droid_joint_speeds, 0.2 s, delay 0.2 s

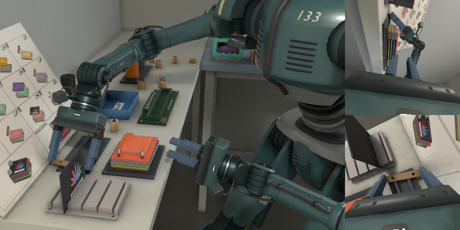R joints 56 48 -65 96 -114 56 1, 560 -183 25, 43 37 -82, 66 -75 2, 89. L joints 20 29 -82 111 89 33 19, 339 -86 51, 63 -75 17, -16 8 98, 24. Torso joints 344. Base. Camera 753 637 517, -45 -79 -42, -87 48 2

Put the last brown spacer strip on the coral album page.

[0.01, 0.00, 0.00, 0.00, 0.00, 0.01, 0.00, 0.21, 0.07, 0.01, -0.14, -0.18, -0.45, 0.37, 0.38, 0.79, 0.000, 0.000, 0.000, 0.00]
